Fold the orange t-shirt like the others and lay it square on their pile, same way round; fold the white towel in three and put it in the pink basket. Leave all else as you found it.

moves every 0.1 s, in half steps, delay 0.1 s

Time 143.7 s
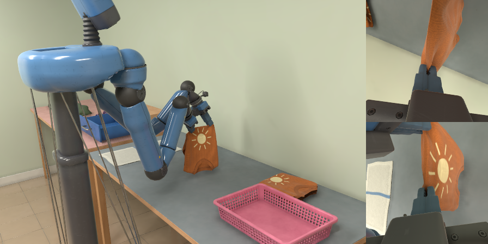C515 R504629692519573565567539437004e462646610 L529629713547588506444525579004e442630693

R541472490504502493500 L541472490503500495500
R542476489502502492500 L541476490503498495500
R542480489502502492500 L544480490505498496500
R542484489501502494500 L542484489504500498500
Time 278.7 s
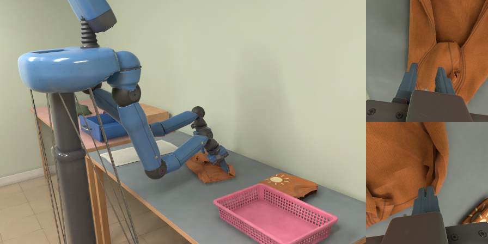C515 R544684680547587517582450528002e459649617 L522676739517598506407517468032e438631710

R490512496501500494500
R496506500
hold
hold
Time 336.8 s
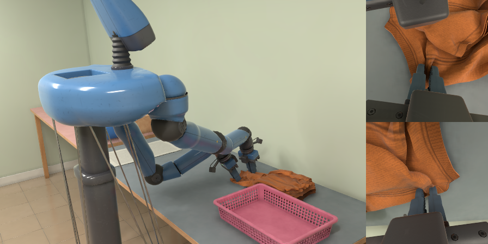C515 R578689688523595522431500572006e525620608 L556688666545588516535499406005e457663637

R504510493 L503510495
hold
hold
hold
hold
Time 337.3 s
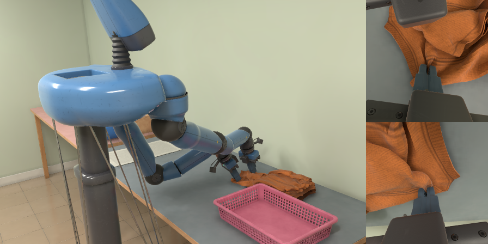C515 R579689687522595522430500572003e525620607 L556688666544588517535500406004e457663637

hold
R503502495 L501502498498500499500
R504494493 L502494497497500498500
R507482493500502500500 L505484496492498498500
R509472494502504501500 L507472497490498496500
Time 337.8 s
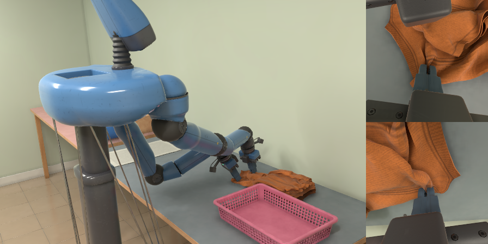C515 R579687686522595522431500572003e525622606 L557687665545588514536497407003e458663637

R510470492502504504500 L508468495491500495500
R510470492502504504500 L509472494491500495500
R512472491502504504500 L512474491490498496500
R515474491504504505500 L513474489489498495500
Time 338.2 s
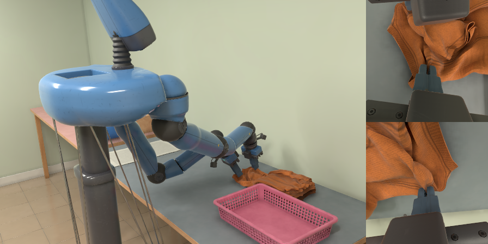C515 R582681685520595523433497574003e526623604 L559681664548587509536489407003e460662639

R519474488504506505500 L515474488489498495500
R518476485502506504500 L516476489491498495500
R515482488503504502500 L513482489493500496500
R510488492 L510490492494500499500
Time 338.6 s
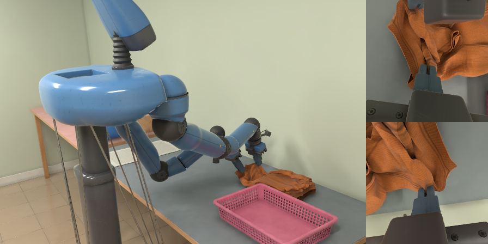C515 R586676682518595525436493577003e529624602 L562676662551586503537482409003e463660640

L505494496
R501498498499500502500
hold
hold
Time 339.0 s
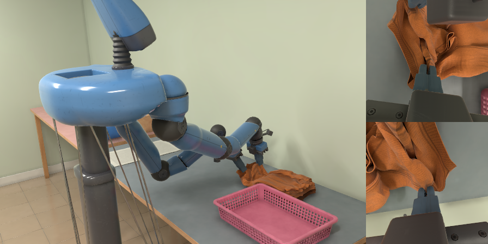C515 R586675682518595524436492577003e529624602 L563675661551586502537480409003e464660640

hold
R501494498 L501496498
R504490498 L504490498498498499500
R507486497503502499500 L507484497
R508482495 L508482495498498499500
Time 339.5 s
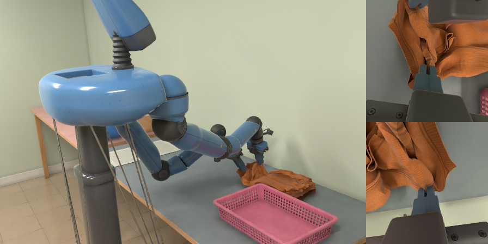C515 R587674681518595525437492577003e530624602 L563674661551586502538480410003e465659640

R510480492502502501500 L510478492497498498500
R512476491503502502500 L511476490495498497500
R515474488503502502500 L515474488494496499500
R517474484502502501500 L518472485494496499500
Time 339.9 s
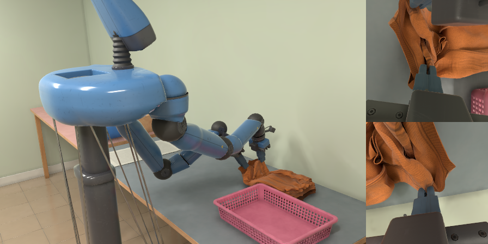C515 R589669680518595527438490578003e531624600 L565669659553585500539476411003e468658640

R519472481502504501500 L521470480494496499500
R522470479503504502500 L524470477494496499500
R525470475502506504500 L525470475491496499500
R526472473501506505500 L527470472489494498500
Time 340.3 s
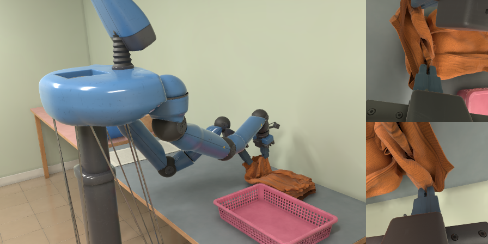C515 R594663675517595528440487579003e534623598 L570663655553585498541472413003e474654640

R527474475500506504500 L528472470489494498500
R528476473500506504500 L529478468490496501500
R528482470502506504500 L530484467490496501500
R529490468502506504500 L530490467491496499500
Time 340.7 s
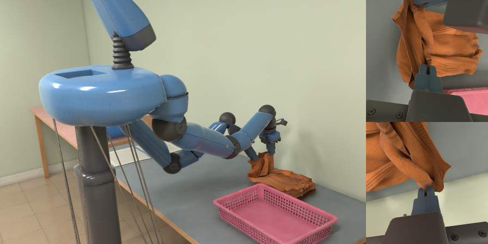C515 R600658669515595528445485582003e539621596 L577657648553584493545465418003e480650639

R529496468500506504500 L531494468491496499500
R529498468498508503500 L530498467491496499500
R529500468498508503500 L531498465493496500500
R530498467500508504500 L531498465492496502500
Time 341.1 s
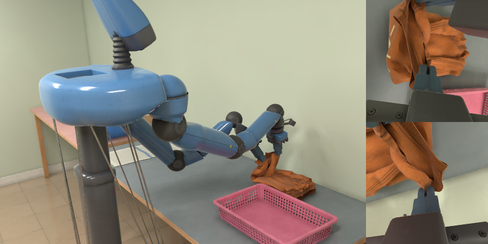C515 R605657663514595527449483584003e541620594 L583656642554584490547460421003e483648637

R528498466500508504500 L530498462492498502500
R529500464500508504500 L529500464495498501500
R527502467500506504500 L528500466495498501500
R527504467498506503500 L528504466495498501500
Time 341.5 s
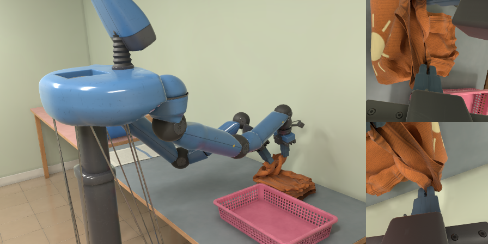C515 R613657655512596526455482587003e547618590 L591656633553584487550457425003e489643634

R526510469498508503500 L527508467496498502500
R526514469498508503500 L525516466496500502500
R522518471498508503500 L526518469496500502500
R522520471498508503500 L523522470496500502500
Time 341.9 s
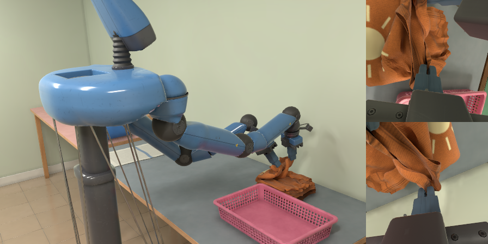C515 R618660648510597524460482590003e550617587 L597659626551584484551455426003e493639631

R520522475498506503500 L521520473497500501500
R517520480499504502500 L518520478497500501500
R515518483500504500500 L513518482
R512518484499504502500 L509518485
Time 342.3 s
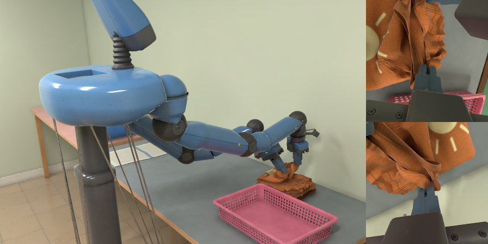C515 R623664643509597522465482592003e552615585 L601664621550585482552455428003e495636629

R508516486 L507516488498500499500
R508512491500502500500 L508512491
R505512491 L507512493
R503508495498502499500 L504508493499502502500
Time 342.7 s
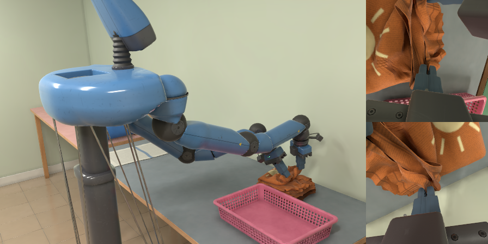C515 R625668640509597522467482593003e553615584 L603667618550585482552454428003e496635628

R502504497
R500500500500500500500 L500500500
R500500500
hold
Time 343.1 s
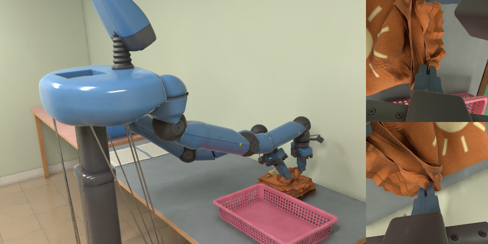C515 R625669640509597521467483593003e553615584 L604668617549585481551454428003e496635628

hold
hold
hold
R502506497 L499508497
R504514493 L501516494500498500500
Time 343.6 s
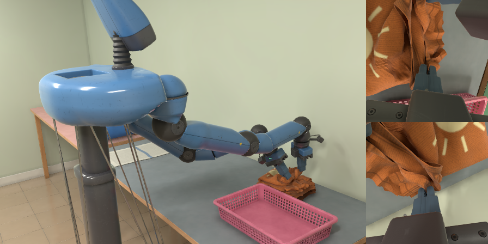C515 R625670640509597521467483593003e553614584 L604669617549585481551454428003e496635628

R505514491 L502518492
R504512493499500502504 L504512493
R503508495 L503508495498500499500
R503502495500500500507 L502502497498500499507
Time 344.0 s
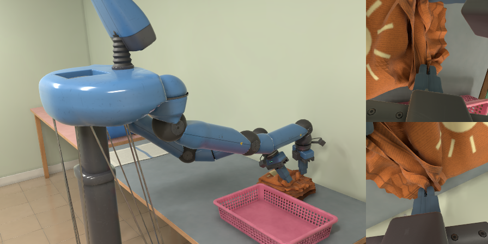C515 R626672638508598521467483593003e554613583 L604672616550585481552454428003e496635628

L499500497
R502498497500500500508 L502496497500500500514
R502500497 L502496497
R505498496500500500506 L502496497500500500512
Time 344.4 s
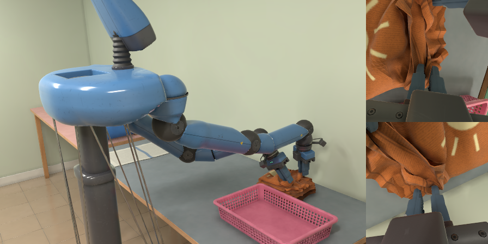C515 R627672637508597521467483593017e555613583 L605672615550585481552453428017e497634627

R505498496 L503496495
R505496496500500500506 L503494495500500500506
R503498495 L503494495
R504496493 L502494497
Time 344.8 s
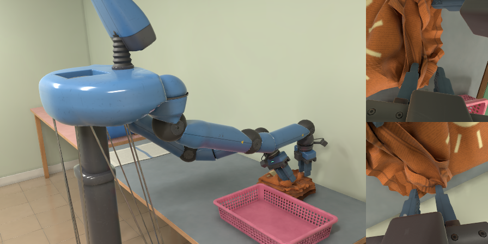C515 R628672636508597521467483593029e555612582 L606671614550585481552453428030e497633627

R501490494 L499488497
R502482497 L497480498
R501474498 L495470497
R500466500 L494466499
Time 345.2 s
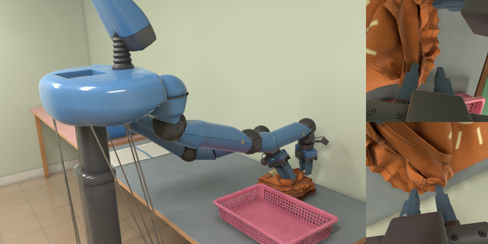C515 R629668636508598521467483593029e556612582 L605667614550585481552453428030e498633627

R498468499 L495468501
R499472497500504500504 L493474503500502500500
R499478497502512504500 L491482506503508499500
R499484497505518508507 L491488511507514497497
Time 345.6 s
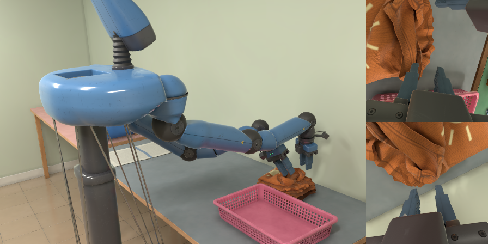C515 R629663635508597521469483594029e556612582 L604661614550585480551453427030e498633627

R497486493506520509500 L488492516507516497500
R496486491506522509505 L485492521505516496495
R493488489505522510500 L482492526505516496500
R491488488505522510504 L478494531507518497500
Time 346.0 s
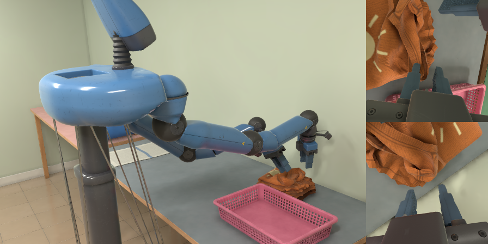C515 R628660634505597524486477596040e556613580 L601660618549584478540456420025e496635629

R491490485504522509500 L475496536507518497500
R492492483505522508503 L474496543505516496497
R490492482506522509500 L472494546505516496500
R488492481505522510503 L470496549507516497500
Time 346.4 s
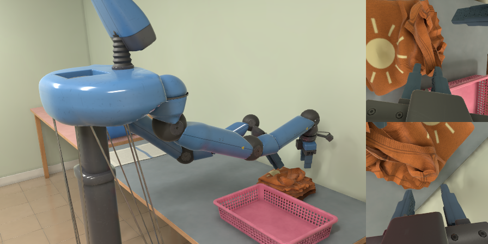C515 R626658630503596528506472596047e555618576 L595658628549584475527459413022e492639635

R487494478505522510500 L468498553507516497500
R486498480505520508500 L469500551507516497500
R491500488502512504500 L481500531504510498500
R498500496501504503500 L494498510500504500497
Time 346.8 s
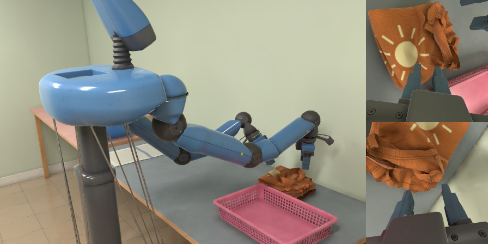C515 R624657626502595531521470593050e554623573 L589658638548584474516462409022e489642640

R500498500 L500500500500500500497
L500500500500500500497
hold
L500498500
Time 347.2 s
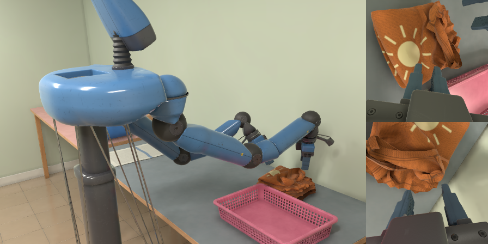C515 R624657626501595531521470593050e554623573 L589658638548584473516462409019e489642640

hold
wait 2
R496498500501502503503 L500500504503502499500
R493498500500506504506 L499500509504508498500
R488498500500508507500 L500500512504514493500
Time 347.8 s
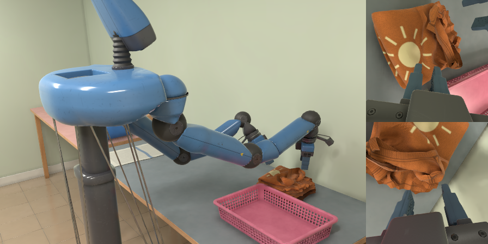C515 R623657626500595531524470592050e554623574 L589658639548584473513463408019e489642641

R483498501501510510513 L501500514505518491500
R479498504499516513500 L498502518506522490500
R476498504500518516506 L499502521509526489497
R474498505500518516500 L501504522510528487500
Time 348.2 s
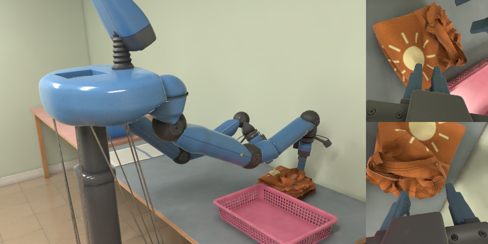C515 R619657627495595531534473590068e554623574 L589659642549582470498466406019e489642643

R473498507500520516507 L503504518511528486500
R473498507500520519500 L502506515509528485500
R474498508500520519507 L501508514510530487500
R476500509500520519500 L502508513510530487497
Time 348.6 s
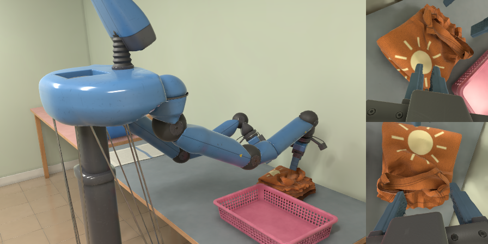C515 R613656628486594532553479582083e553624574 L590660646550579464471476407016e488641646

R475500510500520519506 L503510511510530487496
R477500511498520518500 L503512507510526487500
R478500513498518515500 L503512502507522488500
R478502513499514513500 L503516502507520488500
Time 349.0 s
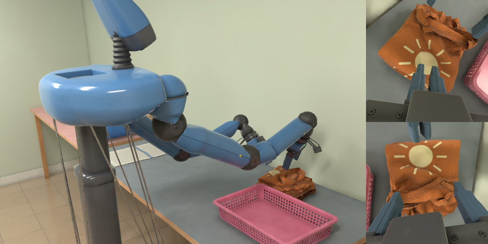C515 R608656631479592534567488574089e552625575 L590663648550577460451486414012e488641648

R478506513497512512503 L505520503509518489500
R480510514495512511500 L504526500508518491503
R479512515496510510500 L505526499507516493500
R483512513498508508500 L507524497505514491500
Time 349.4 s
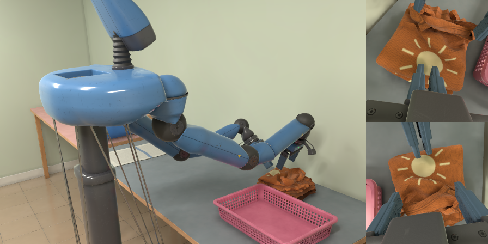C515 R603659634475591534574495567092e551626576 L592668648550575457439495421012e488641649

R487510511498506508500 L505522496504512493500
R490508508499506506500 L502516497503508495503
R494506506498504503500 L501510498504506498495
R496504502 L501506498
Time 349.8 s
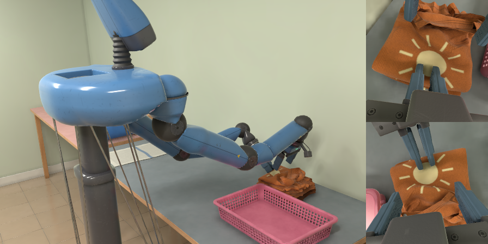C515 R601661636472590534577500564092e550626577 L592672648549575456433500426015e488640649

L501502498500500500494
L500500500500500500504
hold
hold
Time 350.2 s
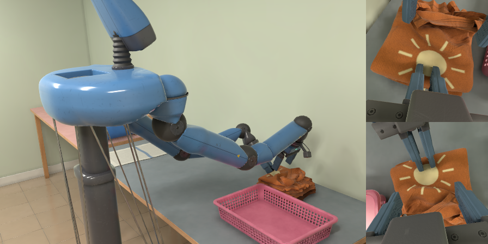C515 R601661636472590533577500564092e550626577 L593673648549575456433500426007e489640649

hold
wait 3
L498500499
L498504499
L500506500
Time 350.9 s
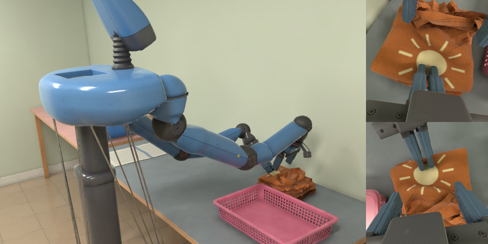C515 R601661636472590533577500564092e550626577 L593673647549575456433500426009e488640649

L500508500
L500508500
L498508499
L498506499
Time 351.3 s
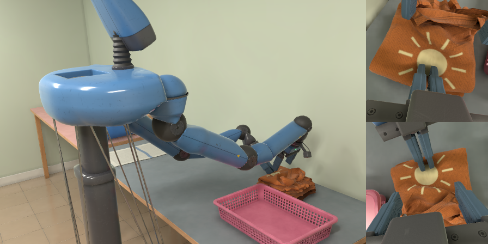C515 R601661636472590533577500564092e550626577 L593675647549575456433500426009e488640649

L500508500
L500508500
L500506500
L500506500
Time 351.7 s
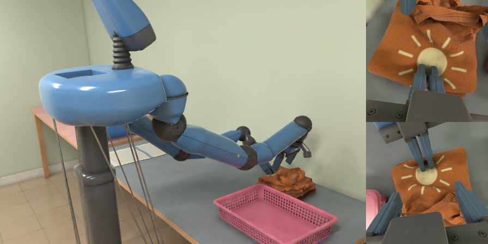C515 R601661636472590533577500564092e550626577 L593676647549575456433500426009e488641649

L500508500
hold
hold
hold
R499502502 L497504501
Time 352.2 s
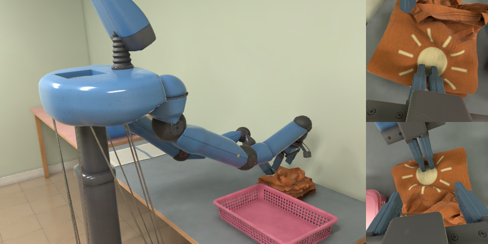C515 R601661636472590533577500564092e550626577 L593677647549575456433500426009e488641649

R497506505 L497504501
R494510506
R494514506
R493516507
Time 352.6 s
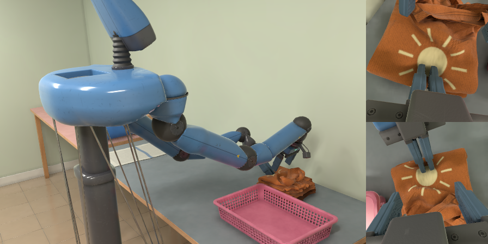C515 R600662637472590533577500564092e550627577 L593677648550575456433500426009e488641649

R492518509
R495520509
R496520507
R497522505
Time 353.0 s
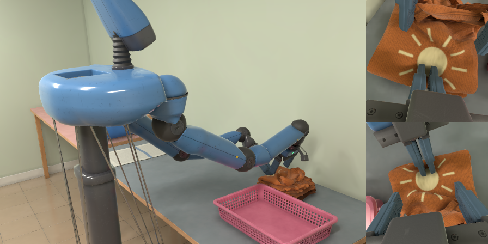C515 R599667639472590533577500564092e548628578 L593677648550575456433500426009e488641649

R498526503
R499526502
R500524500
R506516494499500497500
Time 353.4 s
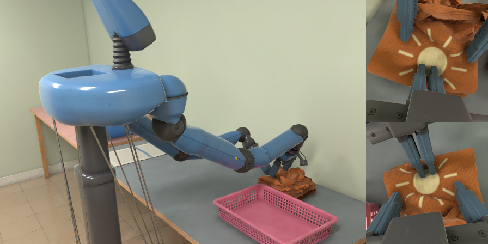C515 R598671639472590533577500564092e548629578 L593677648550575456433500426009e488641649

R511508486498500496500
R520502475495502497500
R527502467493502496500
R530502467496500495500
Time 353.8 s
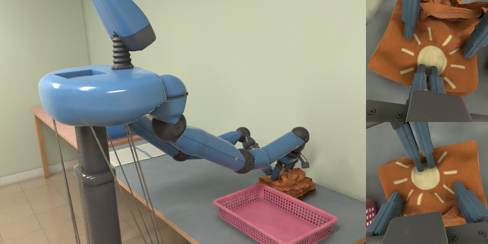C515 R601674636474591532577500564092e548629577 L593677648550575456433500426009e488641649

R529502468496500495500
R529500468493500496500
R527498472493500496500
R526500473494500494500
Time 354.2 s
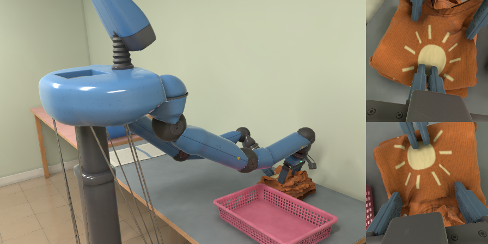C515 R608674628477593528577500564092e552626574 L593677648550575456433500426009e488641649

R527502472494500494500
R527500472493500496500
R526498473493500496500
R526500473494500494500
